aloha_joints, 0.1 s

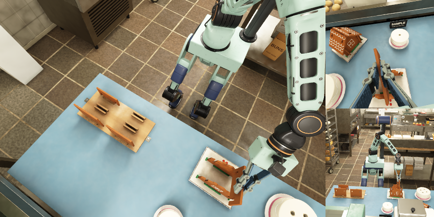R joints -20 31 21 98 114 -35 80, 618 305 235, 64 2 -77, 9 -99 5, 6. Torso joints 305. Base. Camera 729 47 819, -36 -14 -92, -48 88 5
[-0.356, 0.547, 0.371, 1.705, 1.985, -0.614, 1.403, 0.04, 0.305, 0.000, 0.000, 0.000]

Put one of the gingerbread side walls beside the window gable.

[-0.372, 0.651, 0.429, 1.559, 2.144, -0.748, 1.361, 0.00, 0.305, 0.000, 0.000, 0.000]
